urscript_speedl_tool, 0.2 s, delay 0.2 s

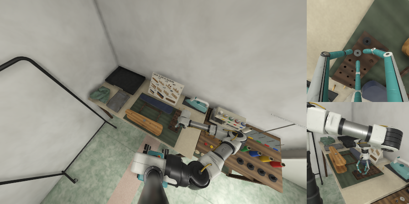R 279 1131 345, 0 100 0, -91 0 41, 40, tips 0 -26 199, 23 13 199, -23 13 199. Base. Camera 1992, 0 87 49, 100 1 0

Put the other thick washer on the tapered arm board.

speedl(in_tool([0.000, -0.003, 0.044, 0.00, 0.00, 0.00]), a=5)
rq_move(204)
set_thumb([0.000, 0.018, -0.002])
set_index([-0.024, -0.012, -0.005])
set_middle([0.024, -0.014, -0.005])
set_base([0.000, 0.000, 0.00])
